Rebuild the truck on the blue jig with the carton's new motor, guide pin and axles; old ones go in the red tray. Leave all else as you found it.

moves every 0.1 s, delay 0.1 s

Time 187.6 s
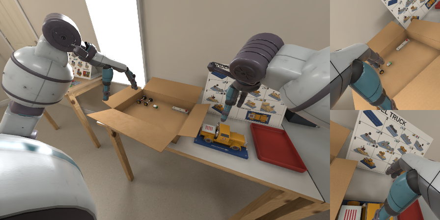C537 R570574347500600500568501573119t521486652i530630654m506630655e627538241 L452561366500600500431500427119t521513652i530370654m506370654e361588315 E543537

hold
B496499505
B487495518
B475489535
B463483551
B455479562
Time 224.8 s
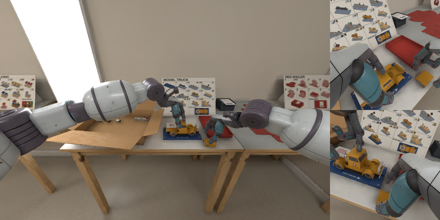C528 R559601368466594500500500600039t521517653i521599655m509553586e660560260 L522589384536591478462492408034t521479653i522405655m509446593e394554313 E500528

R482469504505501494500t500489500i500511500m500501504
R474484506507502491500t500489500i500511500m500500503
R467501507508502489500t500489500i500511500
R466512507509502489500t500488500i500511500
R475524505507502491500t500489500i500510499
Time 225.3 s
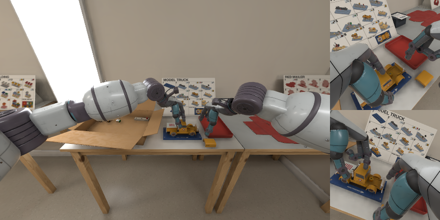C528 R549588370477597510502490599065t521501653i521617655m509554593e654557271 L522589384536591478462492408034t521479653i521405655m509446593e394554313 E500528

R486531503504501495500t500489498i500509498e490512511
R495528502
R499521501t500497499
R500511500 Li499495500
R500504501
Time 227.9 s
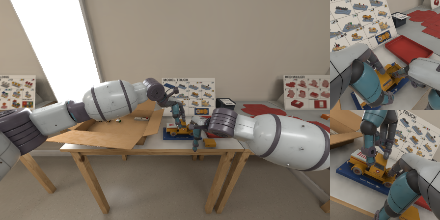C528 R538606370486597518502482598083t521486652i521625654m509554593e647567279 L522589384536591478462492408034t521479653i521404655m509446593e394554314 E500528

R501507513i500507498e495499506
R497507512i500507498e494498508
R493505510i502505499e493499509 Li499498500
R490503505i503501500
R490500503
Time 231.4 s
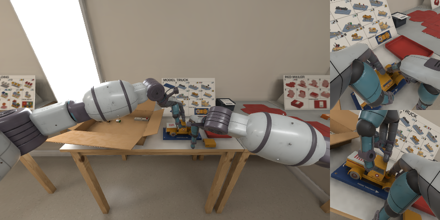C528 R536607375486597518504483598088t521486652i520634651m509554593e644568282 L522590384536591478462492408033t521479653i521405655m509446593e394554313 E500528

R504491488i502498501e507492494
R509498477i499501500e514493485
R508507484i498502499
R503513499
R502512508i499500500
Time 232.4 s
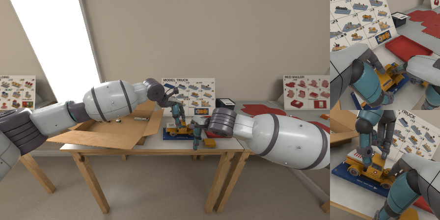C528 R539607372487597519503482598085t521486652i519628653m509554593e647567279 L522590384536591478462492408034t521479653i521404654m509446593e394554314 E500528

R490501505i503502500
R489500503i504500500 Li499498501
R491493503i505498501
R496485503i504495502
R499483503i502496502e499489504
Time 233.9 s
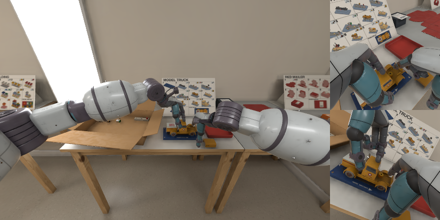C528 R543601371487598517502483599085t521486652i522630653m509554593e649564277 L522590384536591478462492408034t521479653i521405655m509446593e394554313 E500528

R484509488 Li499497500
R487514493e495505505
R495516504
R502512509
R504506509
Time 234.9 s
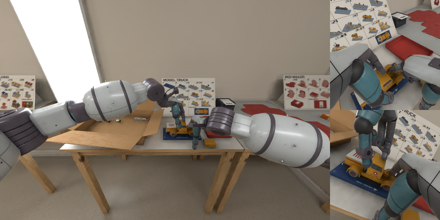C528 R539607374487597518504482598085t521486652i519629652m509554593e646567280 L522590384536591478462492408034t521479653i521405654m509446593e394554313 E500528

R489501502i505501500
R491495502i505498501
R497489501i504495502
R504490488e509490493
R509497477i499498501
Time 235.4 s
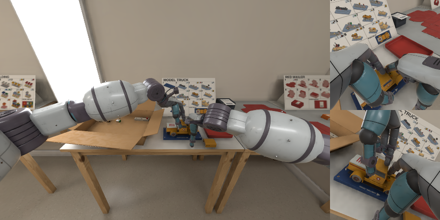C528 R536604374487598517503483598086t521486652i524630652m509554593e644567283 L523590384536591478462492408034t521479653i522405654m509446593e394554313 E500528

R508507484i497500500 Li498497501
R504514499
R502512509
R503506510
R503506511 Li499498500
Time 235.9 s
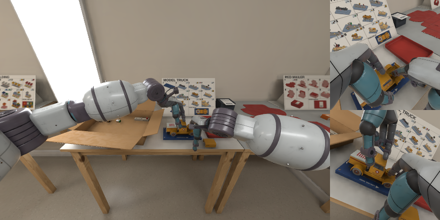C528 R538606370486597518502482598085t521486652i521628653m509554593e647566279 L522590384536591478462492408034t521479653i521404655m509446593e394554314 E500528

R500506512 Li499499500
R496506511i501503499
R492504509i503502500
R490502505i504501500
R490500503i504499501 Li499497500
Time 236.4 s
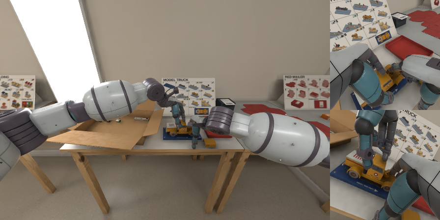C528 R538607374487597518503483598087t521486652i519633651m509554593e646567281 L522589384536591478462492408033t521479653i521406655m509446593e394554313 E500528

R493494503i504496502
R497489501i503494502
R504490488i502495502e507491494 Li499497500
R509497477i499499500e514493485
R508507484i498501500e510500487
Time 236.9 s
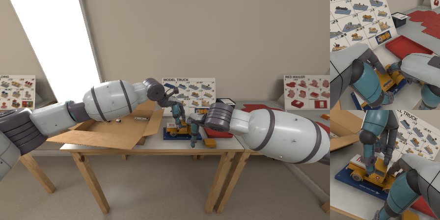C528 R537603371487598517503483599085t521486652i524629653m509554593e645566282 L523590384536591478462493408033t521479653i522405655m509446593e394554313 E500528

R503514499e502504496
R502512509
R503506510
R503506511 Li499498500
R500506512
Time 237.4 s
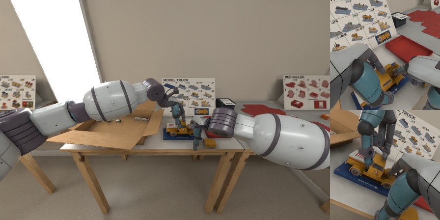C528 R539606371487597519503481598084t521486652i521627653m509554593e648566279 L522590384536591478462492408034t521479653i521404655m509446593e394554314 E500528

R495505511i501503499
R492503509 Li499498500
R490502505i503501500
R489500503i504499501
R492494503
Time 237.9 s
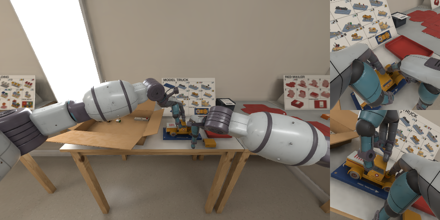C528 R537607374487598518503483598088t521486652i519634651m509554593e645567281 L522590384536591478462492408034t521479653i521405654m509446593e394554313 E500528

R497488501i504495503
R505490488i502495502
R509497477i499498501e515494484
R508508484
R503513499i498502499
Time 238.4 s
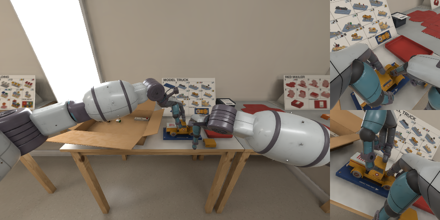C528 R538603370487598517503483598084t521486652i524627654m509554593e647565280 L522590384536591478462492408034t521479653i522405654m509446593e394554313 E500528

R501512508 Li499498501
R503506510
R503507512i500503499
R500506512
R496506511i501504499 Li499499500
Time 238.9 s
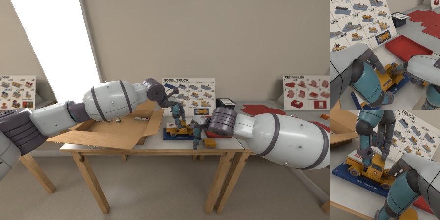C528 R539606372487597519503481598084t521486652i521627653m509554593e647567279 L522590384536591478462492408034t521479653i521404655m509446593e394554314 E500528

R493503509i503502500
R490502505
R490500502i503497501
R493494502i502496502
R498488501i501495502e500492503
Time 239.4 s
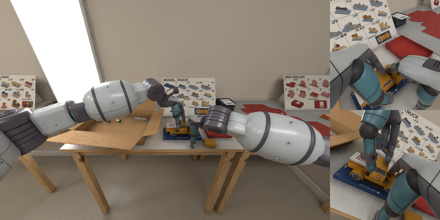C528 R536606375486598517503483598087t521486652i522633651m509554593e644567282 L522590384536591478462492408033t521479653i521405655m509446593e394554313 E500528

R505491489i500497501e508491493 Li499497500
R509498477i499500500e515494484
R508508484e510502487
R503514499i499503499e502506496
R502512509
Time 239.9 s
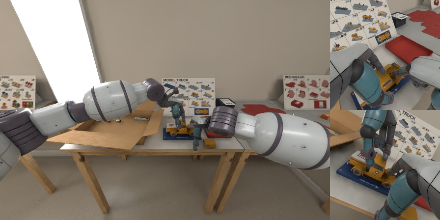C528 R538605369487598517502483598085t521486652i522628653m509554593e647565279 L522590384536591478462492408034t521479653i521404654m509446593e394554314 E500528

R503506510
R502506511
R500506512i500503499
R496505511i501504499
R492503509i503502500
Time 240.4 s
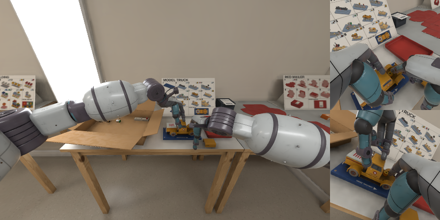C528 R539607373487597518503482598086t521486652i519630652m509554593e647567279 L522590384536591478462492408034t521479653i521405654m509446593e394554313 E500528

R490501505
R490500502 Li499497501
R493492503i502496502
R497484504i502494502
R499482503e499490504
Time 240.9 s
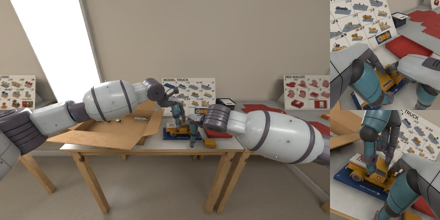C528 R536604375487598517503483598086t521486652i523632652m509554593e644567283 L522590384536591478462492408033t521479653i522405655m509446593e394554313 E500528

R502487501i499499500e501491501
R514497494e511494488
R525504489e519497477
R520505491e516498481 Li498497500
R508503497
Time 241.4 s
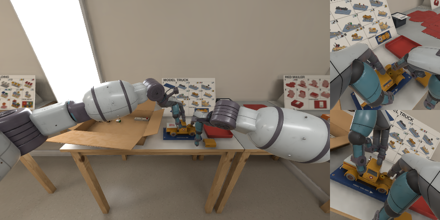C528 R542601372487598517503483598083t521486652i522625654m509554593e648564279 L522590384536591478462493408033t521479653i522405655m509446593e394554313 E500528

R500502501
hold
hold
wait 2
Li499496499
hold
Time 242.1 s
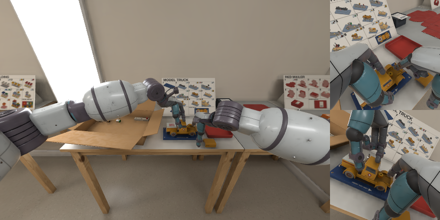C528 R543601372487598517502483599083t521486652i522625654m509554593e649563277 L522589384536591478462493408034t521479653i521405655m509446593e394554313 E500528

hold
hold
Li499497501
hold
hold
hold
hold
hold
hold
Li498497501
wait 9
Li499496500
R495503497
R487507489500500501500
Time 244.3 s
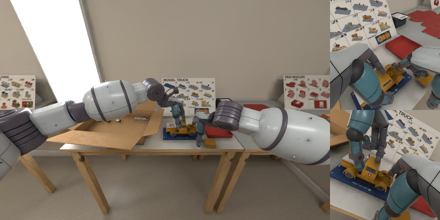C528 R543601372487598517502483599083t521486652i522625654m509554593e649563277 L522589384536591478462492408034t521479653i521405655m509446593e394554313 E500528

R485512489
R491516498
R499514507
R503508509
R504507510i500505498
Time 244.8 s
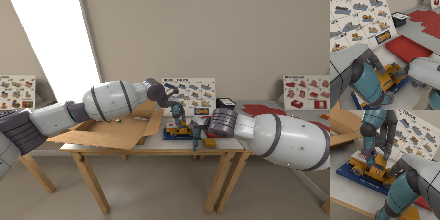C528 R538605370486597519502482598083t521486652i522625654m509554593e647567279 L522590384536591478462492408034t521479653i521404655m509446593e394554314 E500528

R502507512i499507498 Li499498500
R499508513i499510496
R496509512i499513495 Li499500500
R493508509i502510497
R491504505i503503499e493498509
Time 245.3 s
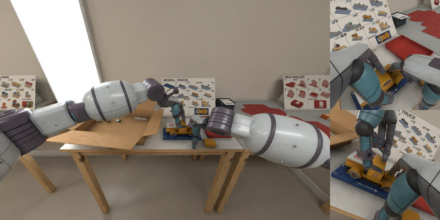C528 R538606374486597519503481598087t521486652i519632651m509554593e646568280 L522590384536591478462492408034t521479653i521405654m509446593e394554314 E500528

R492497502i502499501 Li499497500
R496489503i502496502
R502488496i501497501
R508493481i500497501
R509503479i499497501
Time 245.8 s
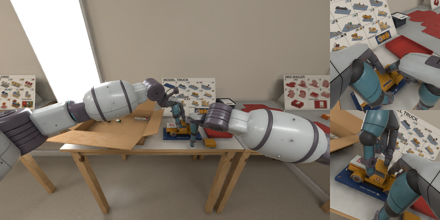C528 R536603373486597517503483598086t521486652i523632652m509554593e644566282 L523590384536591478462492408034t521479653i522405654m509446593e394554313 E500528

R505511492
R502513505e501500499
R503509509e499499501
R504506510 Li499498501
R501506511
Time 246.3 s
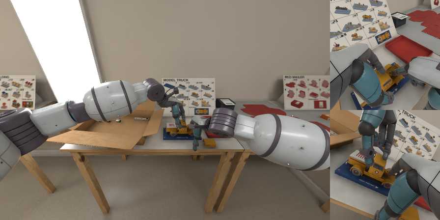C528 R539606370486597519503482598085t521486652i521628653m509554593e648566279 L522590384536591478462492408034t521479653i521404654m509446593e394554314 E500528

R497505511498500500500 Li499499501
R493504510i503502500
R491503507
R489502503i504498501 Li499497500
R491497502i504496502
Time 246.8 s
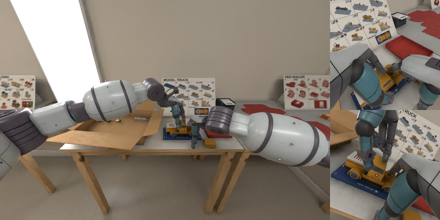C528 R537607374486597518504483598087t521486652i520633651m509554593e645567281 L522590384536591478462492408033t521479653i521406655m509446593e394554313 E500528

R494488503
R498483503i502495502
R500484502e500490503
R507492497i500501500e506491495 Li499497500
R521501491i498504498 Li499497500
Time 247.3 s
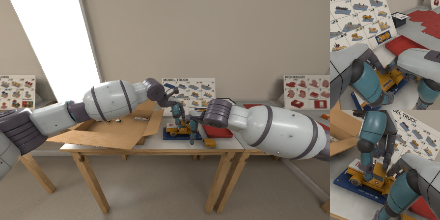C528 R535601375486597517503483598083t521486652i524625654m509554593e644565284 L522589384536591478462492408034t521479653i522405655m509446593e394554313 E500528

R524505489
R514504494
Li498496500
hold
hold
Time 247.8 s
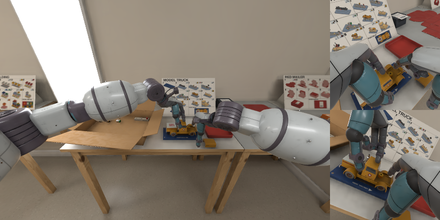C528 R542601372486597517503483599085t521486652i522629653m509554593e649564277 L522590384536591478462492408034t521479653i521405654m509446593e394554313 E500528

hold
hold
hold
hold
hold
hold
Li499497501
hold
hold
hold
hold
hold
hold
Li498496500
hold
hold
Li499496500
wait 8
Li498496500
Rt500506502i499495502 Lt500501500i498495500
Rt500509501i499489502 L500502500t500503500i498492500
Rt500512501i499485502 L500496500
Rt500512500i500486500 L497491502499497502500i499492500
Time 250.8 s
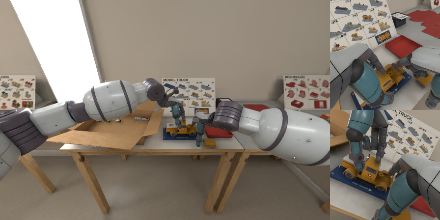C528 R542601372486597517503483599078t521491653i521625654m509554593e649564277 L522590384536591477462492408035t521480653i521404655m509446593e394554313 E500528

R500500500t500511500i500490500 L493488504501495503500i500499500
R501495499t500511500i500491500 L487492505503492506500i501504500
R502488499t500506500i500495500 L482499506504489508500e495483498
R503480501499499500500t500505500i500496500 L480503508505487509500e495483498
R503474502498498501500t500504500i500497500 L479505509505486509500
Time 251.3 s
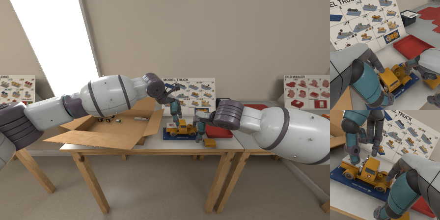C528 R543599371486597517503483599052t521508653i521606655m509554593e649563277 L517586386531594484473492404039t521482653i521400655m509446593e393548313 E500528

R500476504496495503500t500504500 L480506509505486509500i500501500
R496483507493491505500t500503500i500496500 L481504509505487509500
R491489510491489507500t500499500i500501500 L485504506504490507500
R489494511490487508500t500501500i500501500e494494509 L491503504503494505500
R487497511490486508500i500501500 L495502502502497503500
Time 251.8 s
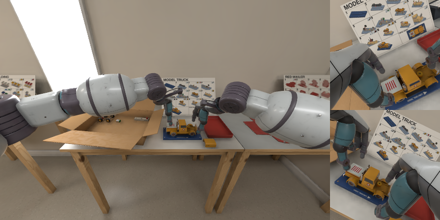C528 R541589374478597506492492599046t521512653i521602655m509554593e649558279 L506588391519598498497499400038t521482653i521402655m509446593e392543312 E500528

R486497512490487508500
R487499511490487508500
R488499511491488508500
R491499508493491506500
R493499505496494504500
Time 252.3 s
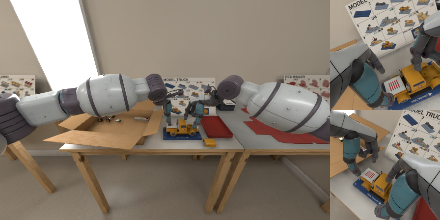C528 R534587378466592482468507595046t521512653i521603655m509554593e643559286 L505588391517599501500501400038t521482653i521402655m509446593e392542312 E500528

R496499503498497502500 L500500500
hold
R500500500
hold
hold
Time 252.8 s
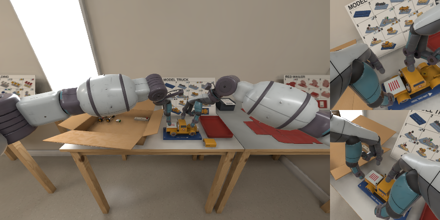C528 R532586380464590476462510592046t521512653i521603655m509554593e640560288 L505588391517599501500501400038t521482653i521402655m509446593e392542312 E500528

hold
hold
R500500499
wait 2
R500506500500499501500 L499507500
R500513500 L499515500e500503500
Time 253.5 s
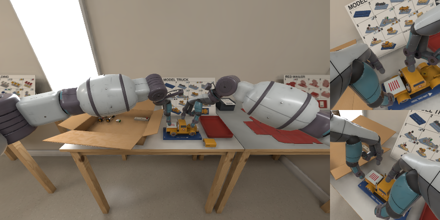C528 R532587379464590476462510592046t521512653i521603655m509554593e640560288 L505589391517599501500501400038t521482653i521402655m509446593e392542312 E500528

R500515501 L499522500
R500512501 L500522500
R500508500 L500522499
L500517500
L500511501
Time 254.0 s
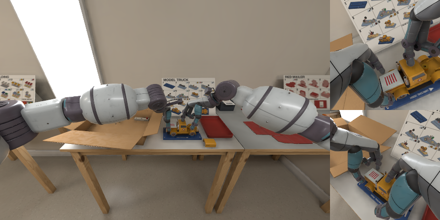C528 R532591380463590477462508592046t521512653i522602655m509554593e641562288 L505599391517599501500501400038t521482653i521402655m509446593e392547313 E500528

hold
Ri499502500
hold
hold
Ri498503500
hold
L500501502
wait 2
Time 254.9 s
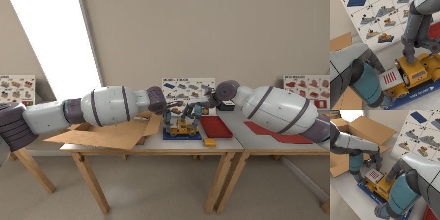C528 R532590380463590477462507592046t522512653i521602655m509554593e641563287 L504601391517599501500501400038t521482653i521402655m509446593e392548312 E500528

hold
Lt500497500i500504500
Lt500495500i500505500
Ri499504500 Li500505500
Ri498504500 Lt501496500i501505500
Lt501497500i501505500
Lt501497500i501505500
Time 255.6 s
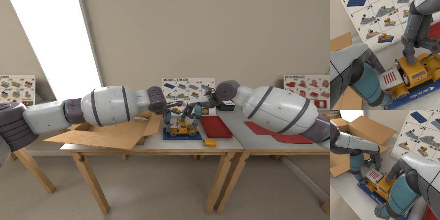C528 R532590380463590477462507592046t522512653i521603655m509554593e641563287 L504601392517599501500501400031t521478653i522407655m509446593e392548312 E500528

Lt500497500i500505500
Lt500496500i499500500
hold
Ri499504500 Lt500493499i501509498m500500499
Lt501485497i503519496m500501496
Ri499505500 Lt502478495i504526494
Lm500500496
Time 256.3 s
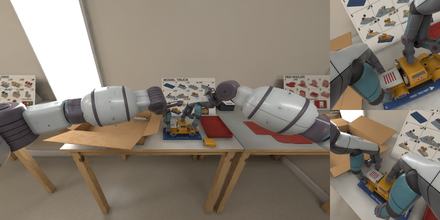C528 R532590380463590477461507592046t522512653i521603655m509554593e641563287 L504601392517599501500501400025t522473653i522411655m509446592e392548312 E500528

Lt502478495m500500496
Lt501478495m500500496
Lm500500496
hold
L500499501m500500496
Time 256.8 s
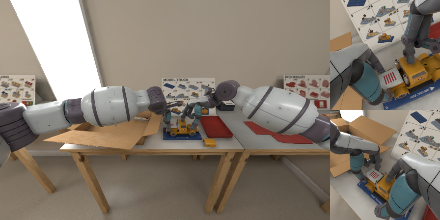C528 R532590380463590477462507592046t522512653i522603655m509554593e641563287 L504601392517599501500501400024t522473653i522412655m509446585e392548312 E500528

L500496501
L500490501m500500496
L500482500e502487501
L498475501m500499498e500483500
Ri498505499 L496464502e498480499
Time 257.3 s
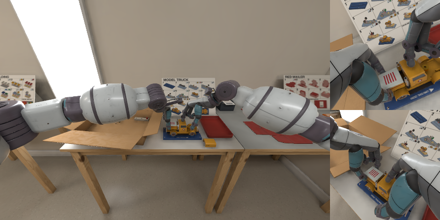C528 R532591380463590477462507592046t522512653i522603655m509554593e641563287 L505597391517599501500501400024t521473653i522412655m509446580e392546313 E500528

L484465504
L468473508499502501500
Ri498505500 L453486511499503501500e471494482
L445495512500503500500e465499477
L443500512500503499500e464503475
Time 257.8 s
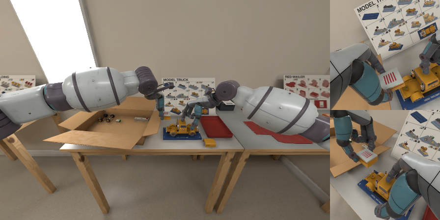C528 R532591380463590477461507592046t522512653i521604654m509554593e641563287 L492582394516599500498500400024t521473653i522412655m509445579e384539308 E500528

L443501512499503500500e468503476
L443500512499503500500e469503475
L443500512500503500500e472504476
L443504512500503500500e475505477
L446507512500503500500e478505478
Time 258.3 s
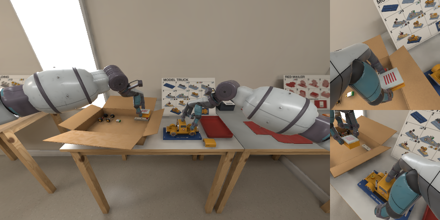C528 R532590380463590477461507592046t522512653i521604654m509554593e641563287 L462581399516599499492500400024t521473653i522412655m509445579e367541295 E500528

L456520510
Ri499504501 L471537507500501500500
L486548504
L495550502e498518498
L499543501500500500500t503477495m500499499e500513500
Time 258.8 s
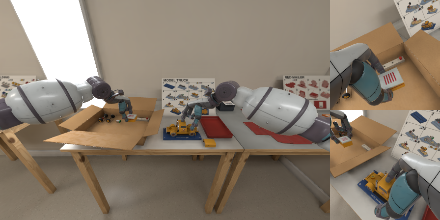C528 R532591380463590477462507592046t522512653i521603655m509554593e641563287 L442595403516599498489500401024t521473653i522412655m509445579e360548287 E500528

L500530501
Ri498505499 L500519501
L500514501
L500509501
hold
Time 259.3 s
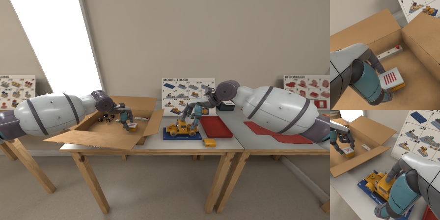C528 R532590380463590477462507592046t521512653i521603655m509554593e641563287 L442609403516599498488500401025t522473653i522412655m509444578e359553287 E500528

hold
hold
L500502501
L500503501
L500504501
Ri499505500 L501504501
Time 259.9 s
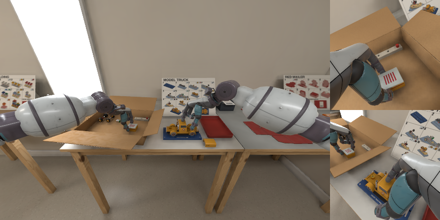C528 R532590380463590477461507592046t521512653i521603655m509554593e641563287 L442610403516599498489500401025t522473653i522412655m509444578e359553287 E500528

R500501501500500500500 L500501501
hold
hold
Ri500498500
hold
Ri501497500
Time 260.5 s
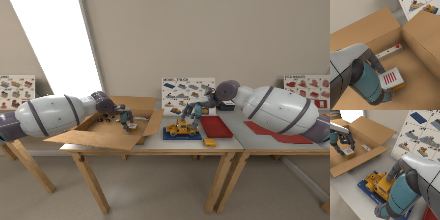C528 R532590380463590478461507592048t521512653i520607655m509554593e641563287 L442610403516599498489500401025t522473653i522412655m509444578e359553287 E500528

R500502500i501497500 Lt502482496i503519496
R500505500i501496500 Lt501493499i501507499
R500509500 L500500500t500501500i500499500
R500510499i500496500
Lt500501500
Ri500496500 Li499500500
